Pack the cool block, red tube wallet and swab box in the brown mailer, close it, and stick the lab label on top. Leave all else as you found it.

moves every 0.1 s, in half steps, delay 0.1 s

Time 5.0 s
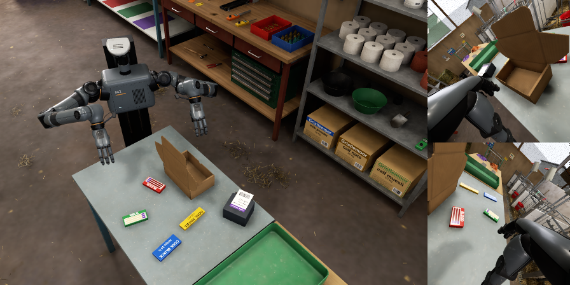C545 R364817554500600500532500405096t517487622i529606624m506607625r482607621e277802603 L473814601500600500468501595096t517513622i529394623m506393625r482393621e491819694

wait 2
Lr501511502
Lr504542495
Lr505563468
Lr504551450
Lr501523457
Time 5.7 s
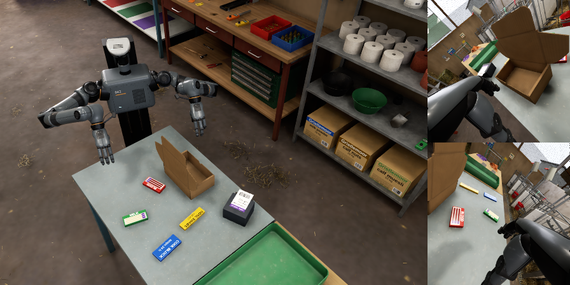C545 R364817554500600500532500405096t517487622i529606624m506607625r482607621e277802603 L473814601500600500468500595096t517513622i529394623m506393625r487450603e491819694

hold
Lr500501493
Lr500500495
Lr500499496
Rr501490501
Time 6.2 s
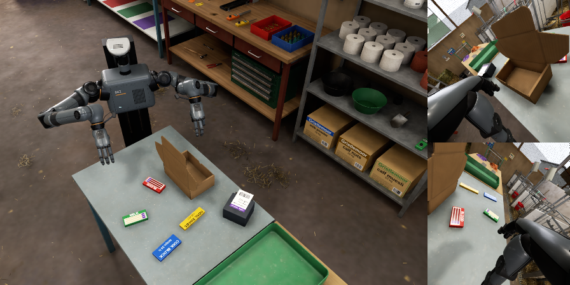C545 R364817554500600500532500405096t517487622i529606624m506607625r482607621e277802603 L473814601500600500468500595096t517513622i529394623m506393625r487460567e491819694

Rr504458495
Rr505437468
Rr504449449
Rr501478455
Rr500497477
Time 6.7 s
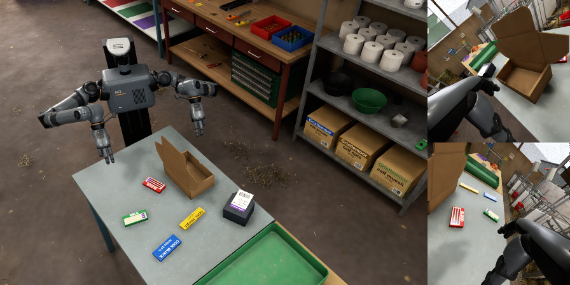C545 R364817554500600500532500405096t517487622i529606624m506607625r487540575e277802603 L473814601500600500468500595096t517513622i529394623m506393625r487460567e491819694

Rr500500492
hold
R500496500 L500496500
R500484500e500484500 L500484500e500484500
R500468500e500468500 L500470500e500468500
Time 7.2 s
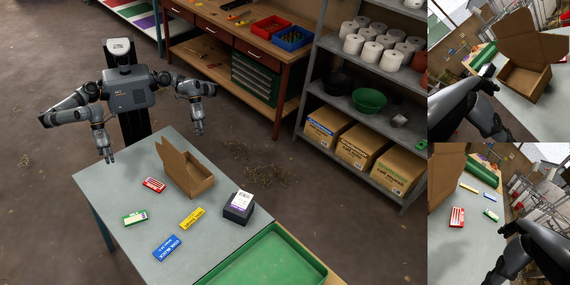C545 R364817554500600500532500405096t517487622i529606624m506607625r487540567e277801603 L473814601500600500468500595096t517513622i529394623m506393625r487460567e491819694

R498456501e500458500 L498456501e500458500
R500448503e502454499 L500446503e500452497
R500448500e502452499 L500448500e500452497
R500452500e502454499 L500454500e500456497
R500462500e500462500 L500460500e500462500
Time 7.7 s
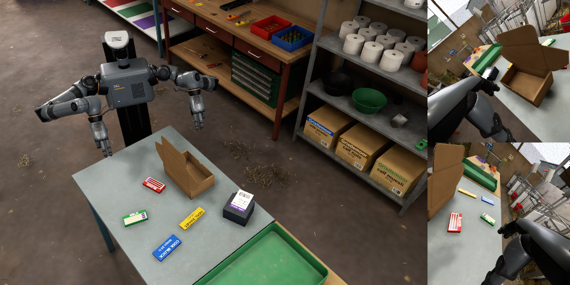C545 R364803554500600500532500405096t517487622i529606624m506607625r487540567e278788603 L473800601500600500468500595096t517513622i529394623m506393625r487460567e491806693

R500462500e500462500 L500460500e500460500
R500462500e500460500 L500462500e500460500
R500464500e500462500 L500464500e500464500
R500464500e500464500 L500464500e500466500
R500464500e500464500 L500464500e500464500
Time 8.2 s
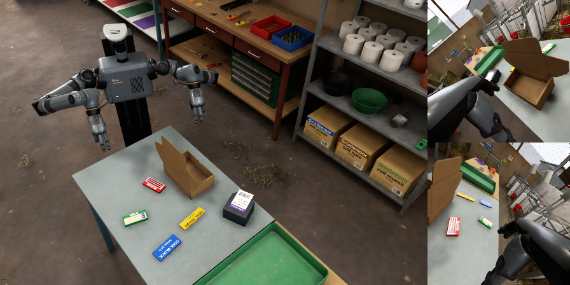C545 R364793554500600500532500405096t517487622i529606624m506607625r487540567e278778603 L473790601500600500468500595096t517513622i529394623m506393625r487460567e491796693

R500470500e498468501 L500470500e500466503
R500484500e497476502 L500484500e499478506
hold
hold
R500500500
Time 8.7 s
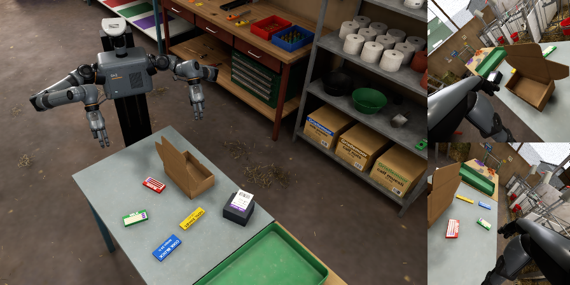C545 R364789554500600500532500405096t517487622i529606623m506607625r487540567e277773603 L473786601500600500468501595096t517513622i529394623m506393625r487460567e491791694

hold
R501498502t500501500i500499500m500499500
R530496520518494474500t500506502i499494501m500493500
R572494544543488439500t500512502i499492501m500488500
R582478549556490417500t500507502i499493501m500489500
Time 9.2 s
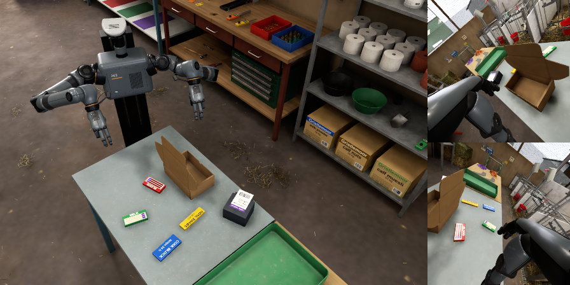C545 R369788557513599510536505407095t517490623i529602624m506603625r487540567e277774603 L473786601500600499468501595096t517513622i529394623m506393625r487460567e491791693

R572454542561496411500t500504500i499494500m500495500e509586506
R549428524563502410500t500502499m500497500e514592509
R527412507564508411500i500497500e519590513
R503402483565514413500t500499500m500499500
R480398462569518415500t500501500
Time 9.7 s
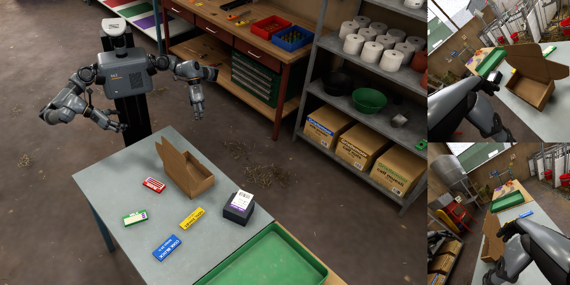C545 R386770566575542551546522414078t517499623i528594625m506594625r487540567e280796605 L473786601500600500468500595096t517513622i529394623m506393625r487460567e491791694

R456404443572520418500t500502500
R440412427573522420500
R425428414575524423500
R416442408578524426500
R412460406582522428500
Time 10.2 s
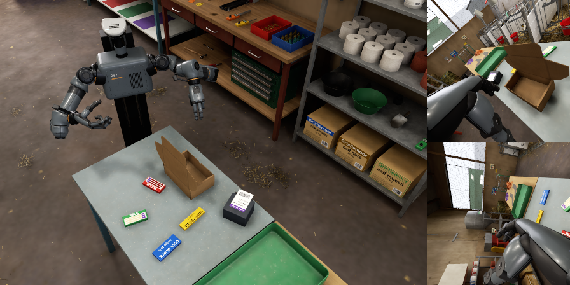C545 R370742544579444525553543427077t517500624i528593625m506594625r487540567e287816612 L473786601500600500468500595096t517513622i529394623m506393625r487460567e491791694

R412478406583518430500
R421498409586516431500
R433516415588512434500
R453532425587508437500
R473540438589506438500
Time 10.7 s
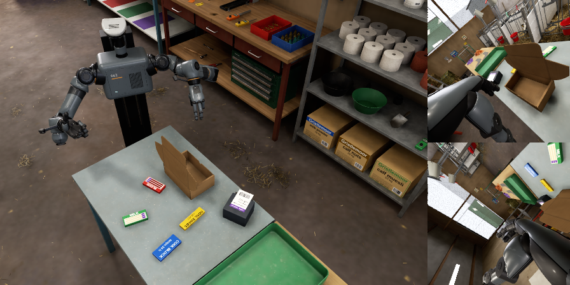C545 R350741521537414464573551454077t517500624i528593625m506594625r487540567e285819615 L473786601500600500468500595096t517513622i529394623m506393625r487460567e491791694

R494548455587504442500
R508556467583504447500e414342493
R517566475584508449500e449344490
R524576482591512451500e479362488
R525578490593518455500e503390483
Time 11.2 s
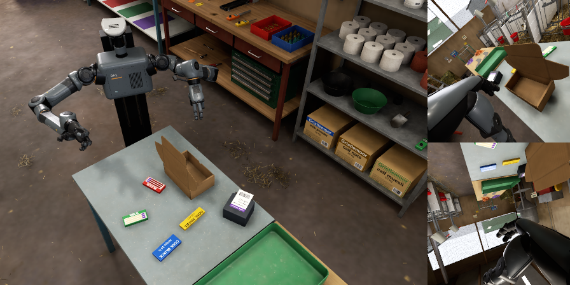C545 R350759508494466406595528484077t517500624i528593625m506594625r487540567e265782614 L473786601500600500468501595096t517513622i529394623m506393625r487460567e491791694

R522576499592522460500e519422479 Le500498500
R515570507591526466500e530444473 Le500502500
R507558510593530472500
R501544514596530475500
R499526523594524476500
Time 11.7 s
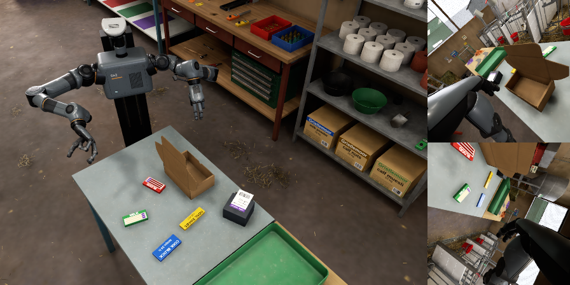C545 R351779509471551419596514474077t517500624i528593625m506594625r487540567e274767606 L473786601500600500468501595096t517513622i529394623m506393625r487460567e491791694

R503504535594516476500
R514476549591502476500
R524452564586488472500
R534428577580474467500
R535418579569468465500
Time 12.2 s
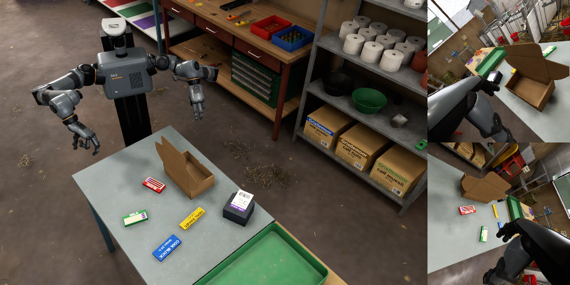C545 R355775523485596476598511484077t517500624i528593625m506594625r487540567e286760600 L473786601500600500468501595096t517513622i529394623m506393625r487460567e491791694

R522446551541478478500
hold
R498500501
hold
hold
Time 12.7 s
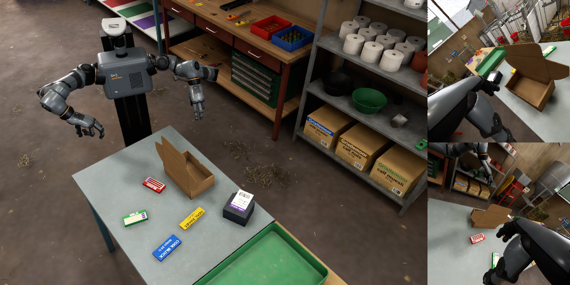C545 R359766533500600500600500498077t517500624i528593625m506594625r487540567e294757597 L473786601500600500468500595096t517513622i529394623m506393625r487460567e491791694

hold
B497500503
B489500511
B477500523
R500496507 L500496510 B465499536
R502492513 B455498547
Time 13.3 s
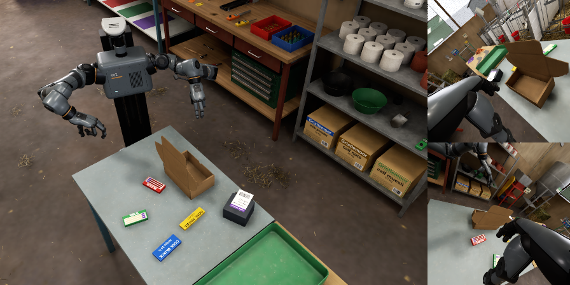C545 R363767536500600500600500501077t517500624i528593625m506594625r487540567e295757600 L474786607500600500465500594096t517513622i529394623m506393625r487460567e490791702

L501496512 B447497554
R501496504 B441497558
B436496561
R497500500 L496498501 B434496564
B434496565
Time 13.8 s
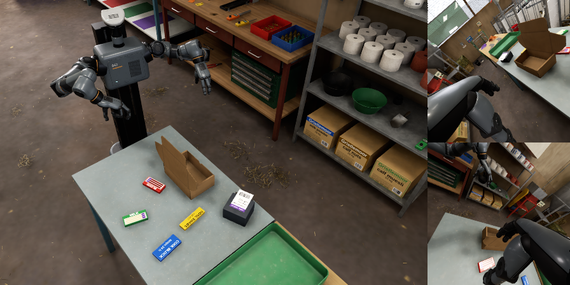C545 R385766567500600500598500521077t517500624i528593625m506594625r487540567e306757615 L479786660500600500447500585096t517513622i529394623m506393625r487460567e476791754

L500498503 B436496562
B439496559
B445497552
R496502495 B453498543
B462498534
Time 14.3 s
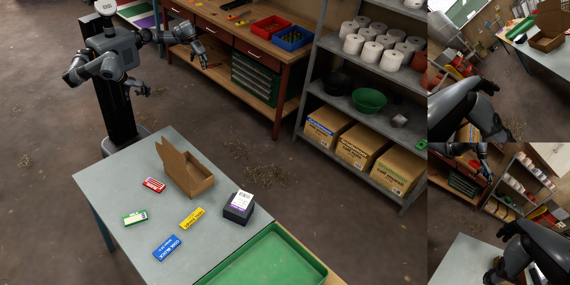C545 R402765610500600499590500545077t517500624i528593625m506594625r487540567e314757638 L470786724500600499428501569096t517513622i529394623m506393625r487460567e441791817

L501502492 B473499526
R504504495 B485499515
R503504493 L504504492 B496499505
B506499506
B515500515
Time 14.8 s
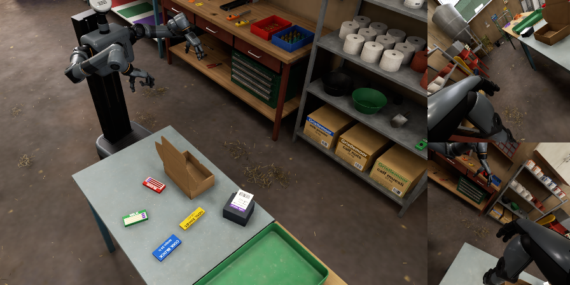C545 R403765622500600499586500550077t517500624i528593625m506594625r487540567e315757642 L465786739501600499423501564096t517513622i529394623m506393625r487460567e433791827

B524500527
L505502504 B532501537
R510502503 B540501544
R508502501 B546502550
B552503555
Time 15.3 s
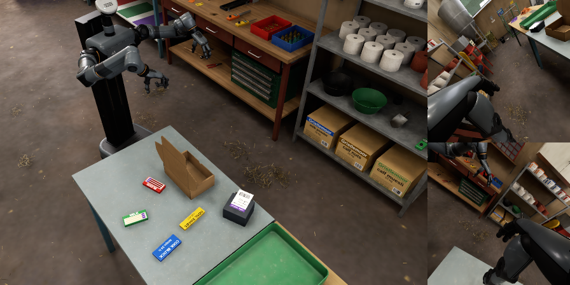C545 R427765621500600500582500558077t517500624i528593625m506594625r487540567e336757634 L478786744501600500418501557096t517513622i529394623m506393625r487460567e438791829

B558503561
L502502503 B562504563
B565505566
B568505569
B569505568
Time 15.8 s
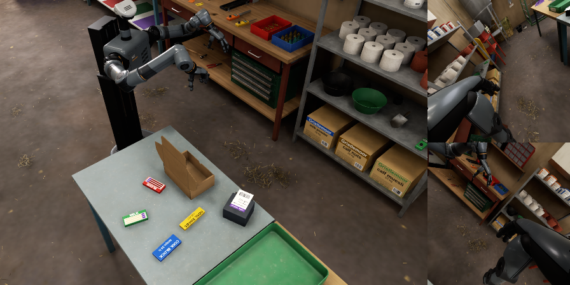C545 R489766633500600500565500576077t517500624i528593625m506594625r487540567e405757624 L508786764501600500406500535096t517513622i529394623m506393625r487460567e449791839

L501500502 B569505567
B568505566
B566505563
B562504559
B558504554
